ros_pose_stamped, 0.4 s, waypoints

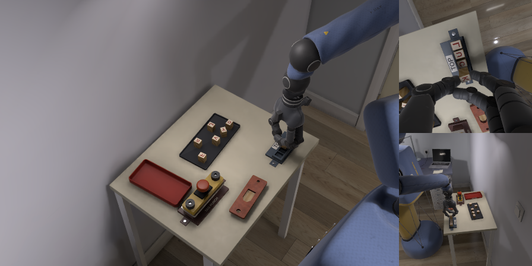R 559 -190 76, -4 9 -100, -100 1 4, 0, tips 0 -21 177, 15 18 179, -15 -14 155. Camera -121 514 1294, 55 -32 -77, -53 -85 -3
pose: {position: {x: 0.5589, y: -0.1903, z: 0.0765}, orientation: {x: -0.704, y: 0.709, z: 0.044, w: 0.018}}
gripper: {position: 0.0004}
thumb: {thumb_x: 0.0000, thumb_y: -0.0210, thumb_z: 0.1771}
index: {index_x: 0.0152, index_y: 0.0176, index_z: 0.1793}
middle: {middle_x: -0.0152, middle_y: -0.0138, middle_z: 0.1546}

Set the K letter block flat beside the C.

pose: {position: {x: 0.5611, y: -0.1952, z: 0.0726}, orientation: {x: -0.684, y: 0.712, z: 0.149, w: 0.056}}
gripper: {position: 0.0000}
thumb: {thumb_x: 0.0000, thumb_y: -0.0154, thumb_z: 0.1754}
index: {index_x: 0.0152, index_y: 0.0121, index_z: 0.1777}
middle: {middle_x: -0.0152, middle_y: -0.0147, middle_z: 0.1533}
